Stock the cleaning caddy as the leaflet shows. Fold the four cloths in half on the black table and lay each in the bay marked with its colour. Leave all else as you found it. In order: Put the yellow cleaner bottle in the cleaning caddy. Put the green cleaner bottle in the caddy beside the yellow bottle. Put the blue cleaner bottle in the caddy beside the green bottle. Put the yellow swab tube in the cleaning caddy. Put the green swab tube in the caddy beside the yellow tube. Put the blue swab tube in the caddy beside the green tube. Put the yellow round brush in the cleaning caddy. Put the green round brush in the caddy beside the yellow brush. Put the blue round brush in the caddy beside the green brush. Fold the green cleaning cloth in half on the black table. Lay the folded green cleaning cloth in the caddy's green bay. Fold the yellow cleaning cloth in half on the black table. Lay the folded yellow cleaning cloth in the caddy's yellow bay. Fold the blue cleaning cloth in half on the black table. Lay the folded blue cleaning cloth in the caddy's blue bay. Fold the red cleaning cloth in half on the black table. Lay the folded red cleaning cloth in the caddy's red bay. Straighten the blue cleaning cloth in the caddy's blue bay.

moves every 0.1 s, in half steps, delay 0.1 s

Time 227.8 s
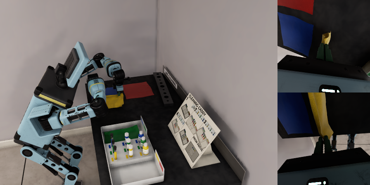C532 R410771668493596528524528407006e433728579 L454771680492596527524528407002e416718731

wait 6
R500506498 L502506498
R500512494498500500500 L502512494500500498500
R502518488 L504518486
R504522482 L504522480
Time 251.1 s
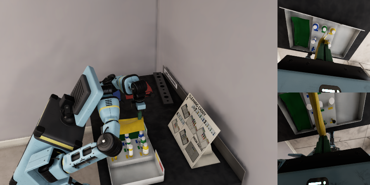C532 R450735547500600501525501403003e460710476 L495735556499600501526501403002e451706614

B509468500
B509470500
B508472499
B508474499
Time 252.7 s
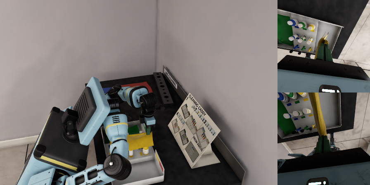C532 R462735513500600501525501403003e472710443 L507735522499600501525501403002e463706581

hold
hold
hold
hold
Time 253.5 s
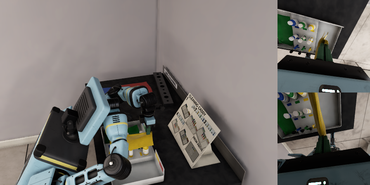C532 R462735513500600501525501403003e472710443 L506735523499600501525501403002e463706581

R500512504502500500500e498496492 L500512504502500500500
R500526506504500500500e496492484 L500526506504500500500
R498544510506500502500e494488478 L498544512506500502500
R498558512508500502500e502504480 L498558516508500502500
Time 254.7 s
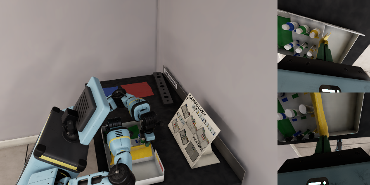C532 R461765520496599514526514404003e476721437 L505765530496599514526515404002e467718588

R498540504e510536494 L500540504506500502500
R500536496506500500500 L502536498
R504532486 L502532488504500500500
R506530476504500502500 L504530476504500500500
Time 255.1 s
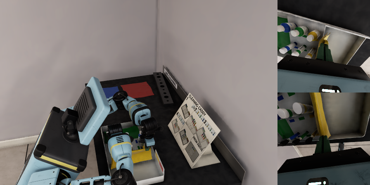C532 R461774520496598518526518405003e478728436 L505774531495598517526518405002e468722588

R508528470504500502500 L508528468504500500500e510506464
R512526466 L510528466504500502500
R510526462502500502500 L510526464
R510528462502500502500 L510528462502500500500
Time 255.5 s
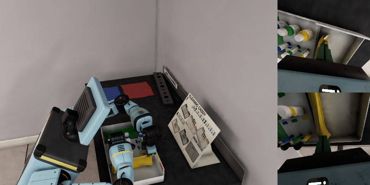C532 R463780513495598520526521406003e478734428 L507780524494598521525521406002e470724581

R510532464502500500500 L510530462
R510532464502500500500 L510532464
R510532464 L510534466
R508534466e490518464 L510534466
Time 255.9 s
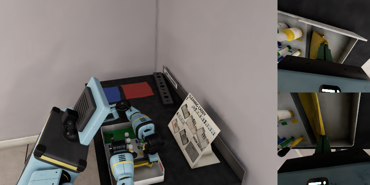C532 R465787505494597522525523406003e477740418 L509787516494598521525522406002e473728572

R508534470e490516468 L508534470
R508532474e490514472 L506532474
R506530478e492518478 L506530478
R506528480e492518480 L506528482
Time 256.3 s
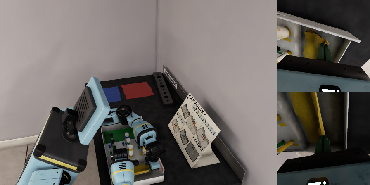C532 R467794499494597522525523406003e475743411 L511794509494598521525522406002e474732564

R504524484 L504524484
R504520488 L504518486
R502516490 L502516492502500500500
R502508494 L502510496
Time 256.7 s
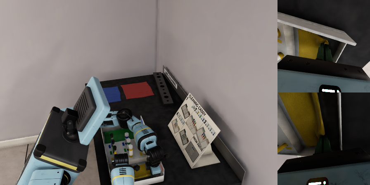C532 R467799495494597522525523406003e474747407 L512799506494598521525522406002e474736560

R500504498
R500502500
hold
hold
R500500500500500500525 L500500500500500500526
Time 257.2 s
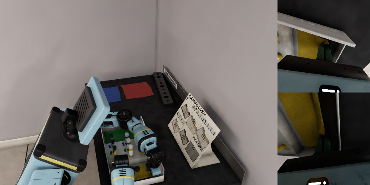C532 R468800495494597522525522406003e473748406 L512800505494597522525523406002e474737559

hold
hold
hold
hold
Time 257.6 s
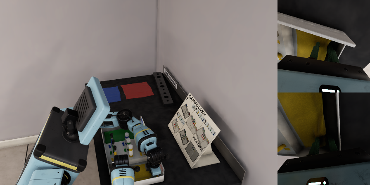C532 R468800495494597522526522406028e473748406 L512800505494597522526523406028e474737559

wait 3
R500496500 L500496498
R500492498 L502492496498500500500
R500488496498500498500 L502488496
R500484496496500498500 L502484496496500500500
R502476496494500498500 L500476496494500498500
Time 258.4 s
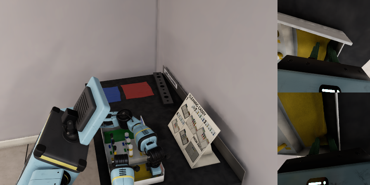C532 R468799494494598521526522406028e473747406 L512798505494598521525522406028e474736559

R502470496492500498500 L502470496492500498500
R500466496490500498500 L502466494490500498500
R500466496488500498500 L502464494488500498500
R500472496490500498500 L500470496490500498500
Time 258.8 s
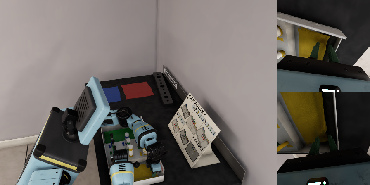C532 R468792493496599515526516405028e474742408 L512792504496599515526516405028e474733561

R500480498494500498500 L500480498494500498500
R500490498 L500490498
hold
hold
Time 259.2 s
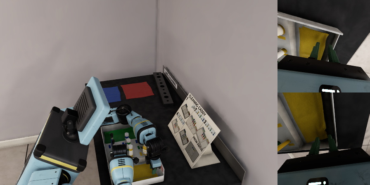C532 R468788493498599510526511404028e474738411 L512787503497599510526511404028e473731564

hold
R500488502 L500488502
R498474504 L500474504
R498456508e498468510 L498454508e500490502
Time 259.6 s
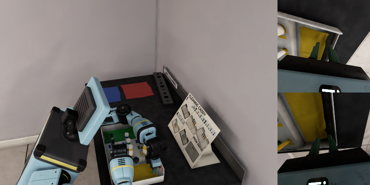C532 R468787493497599510526511404028e474737411 L512786503497599510526511404028e473731564

R496440512 L496438512e492466508
R494430514 L496430516e486450512
R494430520498500500505 L494428520498500498504
R490444530496500500500 L490444534496500500500
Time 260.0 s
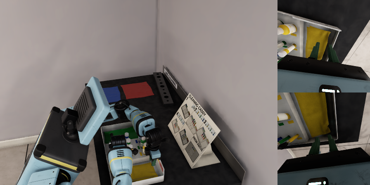C532 R467773496498599510526511404028e474729413 L512772506497599510526510404030e472723565

R486452544494500500508 L488454548494500500506
R482464556492500498500 L484466560494500498500
R478472564492500498505 L480474566492500498506
R478476564492502498500 L480476568492502498500
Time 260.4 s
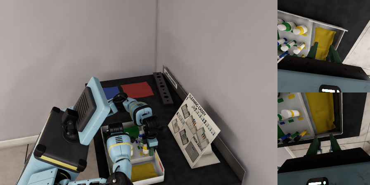C532 R464763506499600505526505404043e475721426 L508762517499600506526506404044e469718577

R480478560492502498500 L482480562492502498500
R484486544494500498500 L488484546
R490492528 L492490530496500500500
R496496510500500500500 L496496512
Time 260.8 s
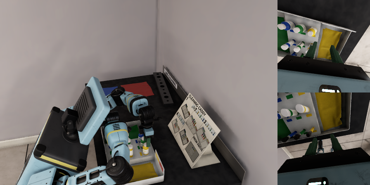C532 R460759518500600500525500403043e474715442 L505758529500600500525500403044e465718593

R500498502500500500503
hold
hold
R500500500
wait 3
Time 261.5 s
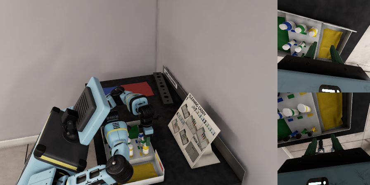C532 R460758518500600500525500403046e474715444 L505758530500600500525500403044e464718595

B500502500
B499504500
B498505500
B498506500
B498508500
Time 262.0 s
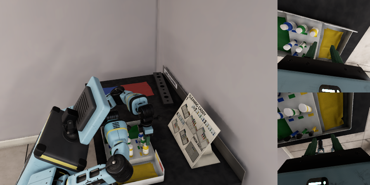C532 R459758520500600500525500403046e473715445 L504758531500600500525500403044e464718596

B497510500
B497512500
B497514500
B496515500
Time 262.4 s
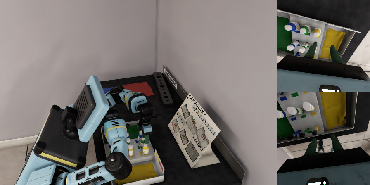C532 R458758524500600500525500403046e472715449 L503758536500600500525500403044e462718601

B495517500
B495518501
B495520501
B495521500
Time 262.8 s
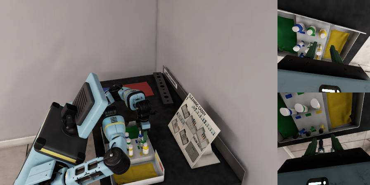C532 R456758530500600500525500403046e470715457 L501758542500600500525500403044e460718608

B494523500
B494524500
B493525500
B493527500
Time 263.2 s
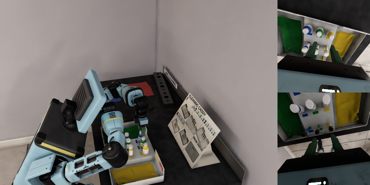C532 R453758541500600500525500403046e467715467 L498758553500600500525500403044e457718618

B493528500
B492529501
B492531501
B492532500
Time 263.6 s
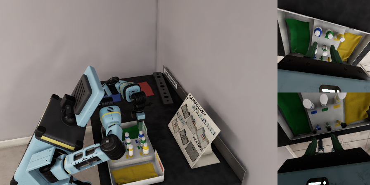C532 R449758553500600500525500403046e463715479 L494758565500600500525500403044e453718630

B491532500
B491533500
B491535500
B491536501
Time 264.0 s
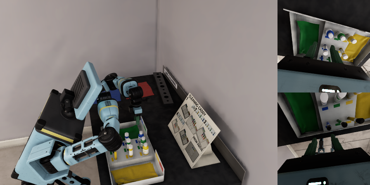C532 R445758567500600500525500403046e459715493 L489758579500600500526500403044e449718644

B490536501
B490537500
B490537500
B490538500
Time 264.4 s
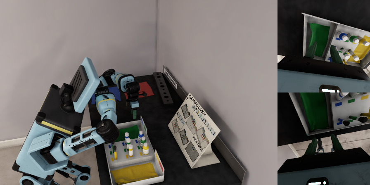C532 R440758584500600500526500403046e454715509 L484758596500600500526500403044e444718660

B490539501
B490539501
B490539500
B489540500
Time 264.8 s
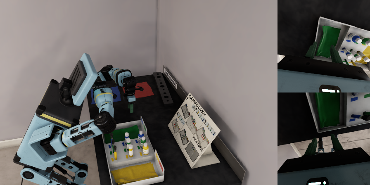C532 R435758598500600500526500403046e449715526 L480758610500600500526500403044e438718677

B489540500
B489540501
B490541501
B490541500
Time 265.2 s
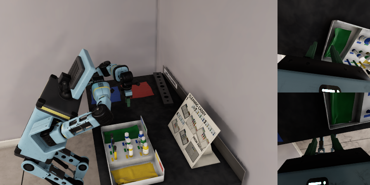C532 R429758618500600500526500403046e443715544 L473758630500600500526500403044e433718695

B489540500
B489540501
B489540501
B490540500
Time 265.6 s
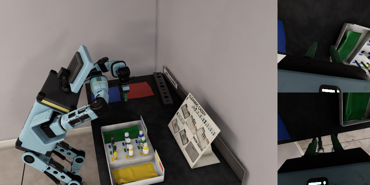C532 R423758636500600500526500403046e438715562 L468758648500600500526500403044e427718713

B490539500
B490539500
B490538501
B490538501
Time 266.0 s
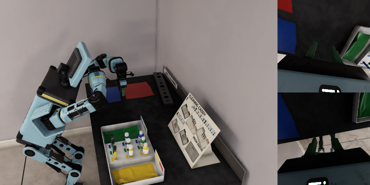C532 R418758653500600500526500403046e432715579 L462758665500600500526500403044e421718730

B490537500
B490537500
B490536500
B491535500
